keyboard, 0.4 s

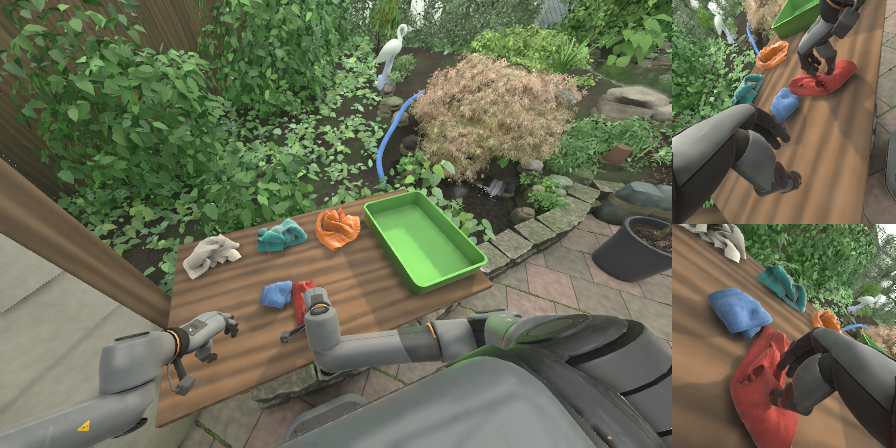R -70 703 282, -1 100 6, -20 -6 98, 27, tips 17 25 123, 26 69 124, 6 69 124, -14 68 121. L -288 620 163, -4 100 -8, -35 -9 -93, 44, tips 17 -16 123, 26 -77 125, 6 -77 125, -15 -77 121. Base. Camera 745, 0 73 68, 100 0 0

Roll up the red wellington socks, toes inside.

R> s1 i5 j1 x1 middle 0 -1 0
